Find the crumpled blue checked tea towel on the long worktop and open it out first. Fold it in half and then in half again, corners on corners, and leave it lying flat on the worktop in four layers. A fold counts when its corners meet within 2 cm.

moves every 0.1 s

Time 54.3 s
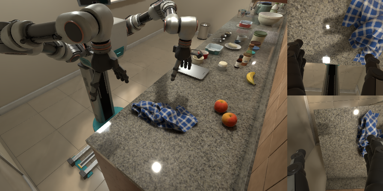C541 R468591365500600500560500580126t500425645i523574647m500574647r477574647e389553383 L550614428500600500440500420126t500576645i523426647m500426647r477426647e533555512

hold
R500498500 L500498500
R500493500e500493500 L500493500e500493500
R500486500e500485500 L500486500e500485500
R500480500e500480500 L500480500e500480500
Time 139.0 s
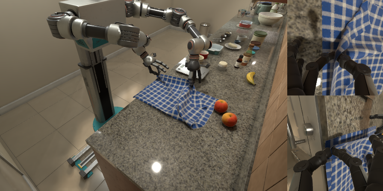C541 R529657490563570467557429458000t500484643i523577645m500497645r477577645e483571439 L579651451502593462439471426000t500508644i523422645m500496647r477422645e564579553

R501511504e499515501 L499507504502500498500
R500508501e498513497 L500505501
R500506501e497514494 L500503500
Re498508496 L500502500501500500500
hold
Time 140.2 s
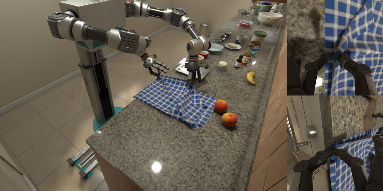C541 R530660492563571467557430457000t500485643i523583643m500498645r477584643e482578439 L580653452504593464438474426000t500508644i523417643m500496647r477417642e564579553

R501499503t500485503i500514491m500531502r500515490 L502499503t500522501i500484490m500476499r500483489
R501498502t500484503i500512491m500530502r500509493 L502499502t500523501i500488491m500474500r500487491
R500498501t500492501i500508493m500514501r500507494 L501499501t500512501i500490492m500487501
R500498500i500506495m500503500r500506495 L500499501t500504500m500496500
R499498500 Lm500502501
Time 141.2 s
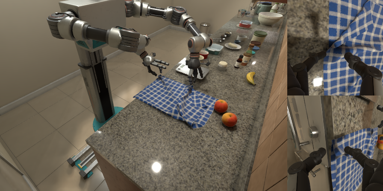C541 R527658494563571468557430457039t500471645i523603629m500527646r477603629e483577440 L582649455504593464438474426038t500529645i523397629m500473647r477399631e565577556

R488497507 L504481511500502499500
R486495504501499499500 L502480514501505496500
R484492494503498499500 L496480521501514491500
R481489482504497498500 L489481528502523485500
R479486468506496498500 L481483536502534477500
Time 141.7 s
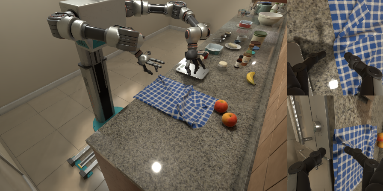C541 R519654491566571474557430456039t500471645i523603629m500527646r477603629e482574435 L580638467511592463417488446038t500529645i523397629m500473647r477399631e566570567

R477484458508495498500 L474486542502542472500
R475485453508495498500e470481437 L467491542501544471500e493486552
R474488451507494498500 L462496539500543473500
R473494450506494498500 L456502534498539477500
R472498451506494499500 L452508529497535480500
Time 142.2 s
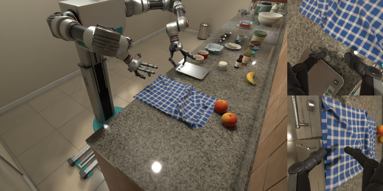C541 R504648465571570491559434453039t500471645i523603629m500527646r477603629e464563403 L560635487523582447409537518038t500529645i523397629m500473647r477399631e562565595

R472500453505494500500 L451513524496530483500
R472501456504495500500e439492452 L452516519496525485500
R473503460503497501500e430507454 L455519512497518487500e497510506
R475504463503498501500e425517460 L458521506498512489500
R479504468e434516471 L464520499499507492500
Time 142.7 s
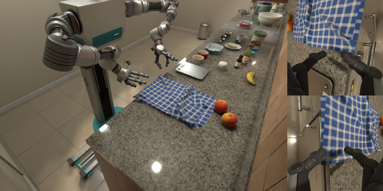C541 R491648445571571501563438453039t500471645i523603629m500527646r477603629e428563377 L537644495521573435432559544038t500529645i523397629m500473647r477399631e559571603

R483504475e447513482 L472519497500504493500
R489503484e464509490 L481514498500502495500
R493502491500501500500e478506494 L489509499500500497500
R497500496e490503498 L495504499
hold
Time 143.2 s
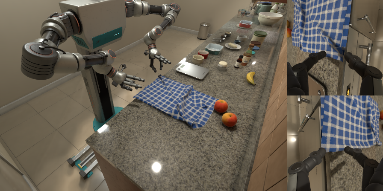C541 R485650437571571501563438453039t500471645i523603629m500527646r477603629e410567372 L527650493524571433439564546038t500529645i523397629m500473647r477399631e561579595

hold
hold
hold
R501502501t500497500m500503500 L501502501t500497500m500503500r500498498
R501505504e500511500 L502504501500501500500t500495500m500506500
R502508508t500498500e499521500 L504509500500501501500
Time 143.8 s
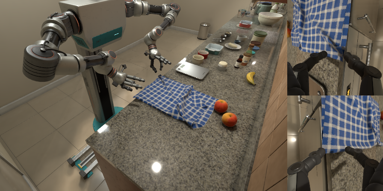C541 R485651439571571501563438453043t500469645i523603629m500529646r477603629e411569372 L528651494524571433439564547032t500526645i523397629m500476647r477399631e561579595

R503511510e500528502 L506513500499501502500t500495500r500498498
R504514512e503529503 L506515500499501502500t500493499i500502502m500511497r500499499
R504515512e507525505 L507515500t500498500i500500501m500501500r500498498
R503516509e502524504 L505515499500501501500m500499500r500497497
R502515505e490529504 L503515498
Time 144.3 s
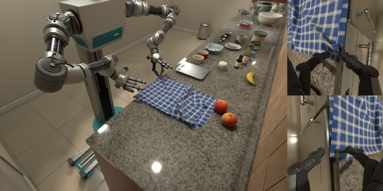C541 R487658444570571501563438453044t500469645i523603629m500530646r477603629e412584374 L531659493521571433438563547022t500522645i523397629m500482646r477400632e560582596

R501511502e483528503 L501513496
R500509499e483521502 L499511496i500499499
R502506498e491511501 L498509497
R503503498 L498507498i500498498e498510500
R504502498 L498506499e497511503
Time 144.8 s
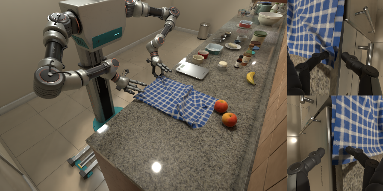C541 R488662444571571501563438453044t500469645i523603629m500530646r477603629e407593375 L531664491521571433438563547025t500522645i523399631m500479646r477400631e560586594

R504501497 L498504500e497509504
L498502500e497507504
R502500498 L498501501
hold
Lm500502500
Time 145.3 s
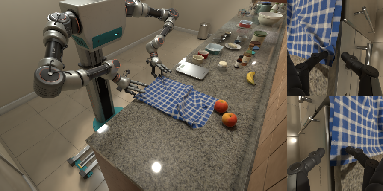C541 R489663443571571501563438453044t500469645i523603629m500530646r477603629e407592375 L530665492521571432438563547027t500522645i523399631m500477647r477400631e559589596

hold
Lm500503500
hold
L499501499
L499501498m500504499
L497501497
L496501496m500504499e499507497
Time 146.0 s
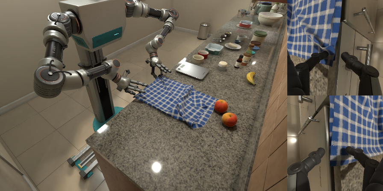C541 R489663443571571501563438453044t500469645i523603629m500530646r477603629e407592375 L529665491521571432438563547027t500522645i523399631m500478647r477400631e559590595

L496501496m500504499
L497501496m500504499
hold
hold
hold
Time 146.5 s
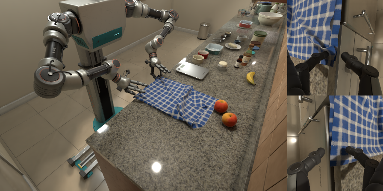C541 R489663443571571501563438453044t500469645i523603629m500530646r477603629e407592375 L528665490521571432438563547026t500522645i523399631m500479646r477400631e559591594

L501501502m500504500
L502501503
L503501504
R500500500 L504501505
L503500504
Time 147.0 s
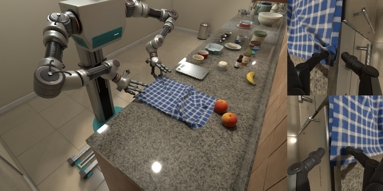C541 R489663443571571501563438453044t500469645i523603629m500530646r477603629e407592375 L529665492521571432438563547025t500522645i523399631m500479647r477400631e558590596

L501499501
L499499498
L497499496
L496499495
L496500495m500501499
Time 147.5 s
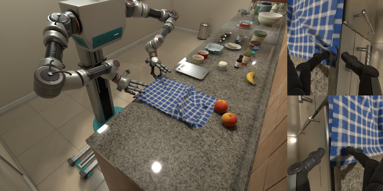C541 R489663443571571501563438453044t500469645i523603629m500530646r477603629e407592375 L528665490521571433438563547023t500522645i523399631m500482646r477400631e559591595

L497500496
L498500496m500499500
Lm500498500
Lm500497501
hold
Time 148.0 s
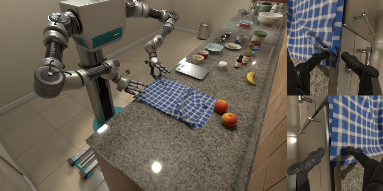C541 R489663443571571501563438453044t500469645i523603629m500530646r477603629e407592375 L528665489521571433438563547024t500522645i523399631m500481646r477400631e559592593

hold
hold
L499500500
L499500499
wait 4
L501501501t500496500i500498498m500505500r500497498
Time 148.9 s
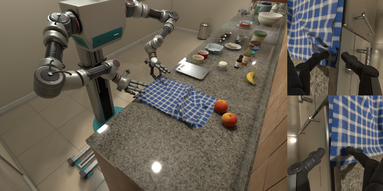C541 R489663443571571501563438453044t500469645i523603629m500530646r477603629e407592375 L527665489521571433438563547025t500522645i523399631m500479647r477400631e559592593

L502502502
L502501502t500496500m500505500
Lt500496500m500506499
R500501500 L501500501t500496500m500507499
L502499500t500496500
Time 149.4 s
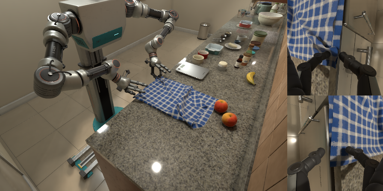C541 R489663443571571501563438453044t500469645i523603629m500530646r477603629e407592375 L528665489521571432438563547016t500517645i523400631m500483647r477398629e559591594

R500501500 L502499499t500496500m500506499
L502499499t500496500m500506499
L502498499t500495500m500506499
L502498499
R500501500 L501498499t500495500m500506500
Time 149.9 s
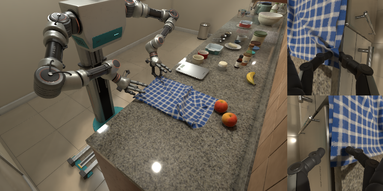C541 R489663443571571501563438453044t500469645i523603629m500530646r477603629e407593375 L529664489521571432438563547008t500513645i523400631m500487647r477397629e559590594

L501498499t500495500
L501498499t500495500m500506500
R500501500 L501498500t500495500m500507499
Lt500494500m500508499
L500499499t500494500m500509499
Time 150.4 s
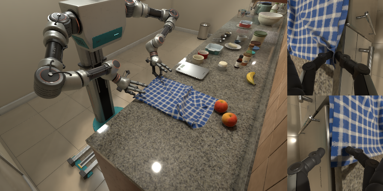C541 R489663443571571501563438453044t500469645i523603629m500530646r477603629e407593375 L529662489521571433438563547001t500508646i523400631m500490648r477397629e559590594

Lt500497499m500505498
R500501500 L500500500t500485492i500499499m500525487r500503502
Lt500472483i500502502m500542472r500506505
Lt500464475i500505504m500551457r500506505
Li500507505m500551458r500506505
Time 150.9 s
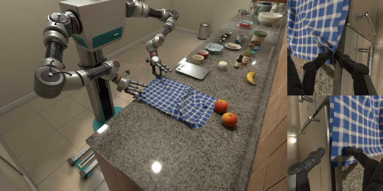C541 R489664443571571501563438453044t500469645i523603629m500530646r477603629e407593375 L529662489521571433438563547000t500507646i523403634m500490649r477403633e559590594

Li500507505r500506505
Lt500465476i500507505r500507505
R500502500e496505501 Li500507504r500507504
R500504500e492510502 Li500507504r500507504
R500507499e488515503 Li500506503r500507504
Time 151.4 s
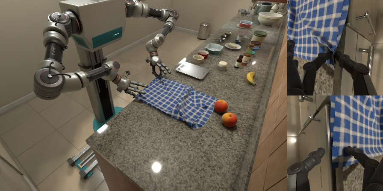C541 R489665443570571501563438453044t500469645i523603629m500530646r477603629e405595376 L529662489521571432438563547000t500507646i523414641m500490649r477412640e559590594

R500508499e485518504 Li500506503r500507504
R498506497e485512502 Li500506503r500507504
R496503495e487504500 Li500506503r500507503
R494501494
R493500492m500498500 Li500503501
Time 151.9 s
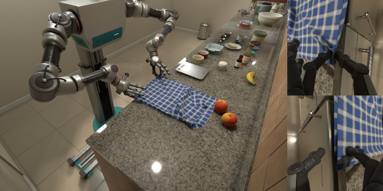C541 R488667441571571501563438453045t500469645i523603629m500532646r477603629e398600376 L529662489521571432438563547000t500507646i523421645m500490649r477421644e559590594

R492500491 Lr500501501
R493500491m500497500
R493501491
R493501491
R494501492
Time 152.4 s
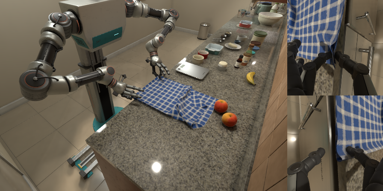C541 R483667436571571501563438453045t500469645i523603629m500531647r477603629e392597375 L529662489521571432438563547000t500507646i523423645m500490649r477422645e559590594

R496501494m500497500
R498501497
R499501499m500496500
hold
hold
R500499500t500505500m500493500
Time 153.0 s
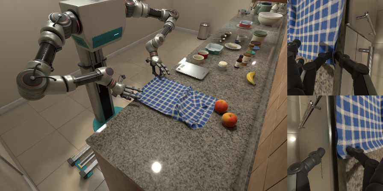C541 R483667435571571501563438453045t500469645i523603629m500531647r477603629e390596375 L529662489521571432438563547000t500507646i523423645m500490649r477422645e559590594

R500498500m500494500
R500498500t500505500m500494500
R501498499t500505500m500493499
R502498499t500505500m500493499
R502498499t500505500m500493499
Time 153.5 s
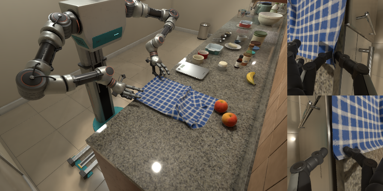C541 R483666434571571501563438453031t500476645i523603629m500524647r477603629e390595375 L529662489521571432438563547000t500507646i523423645m500490649r477422645e559590594

R501498499t500505500m500494500
R501498499t500505500m500494500
R501498499t500505500m500494500
R502498499t500505500m500494499
R502498499t500505500m500494499
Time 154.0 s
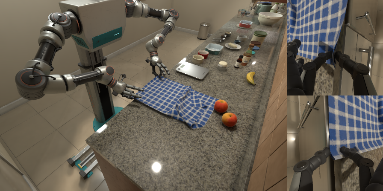C541 R484664434571571501563438453018t500482645i523603629m500518647r477603629e390594374 L529662489521571432438563547000t500507646i523423645m500490649r477422645e559590594

R502498499t500505500m500494499
R501497499t500505500m500495500
R501497499t500505500m500495500
R502498499t500505500m500495500
R502498499t500505500m500495500
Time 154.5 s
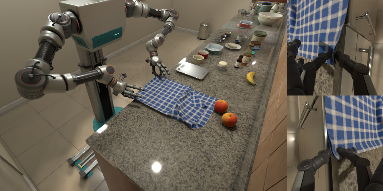C541 R485663433571571501563438453005t500489645i523603629m500511647r477603629e390593374 L529662489521571432438563547000t500507646i523423645m500490649r477422645e559590594

R501498499t500505500m500495500
R501498499t500505500m500494500
Rt500505500m500493500
Rt500506500m500492499
Rt500503499m500494498
Rt500517492i500497503m500475487r500498501
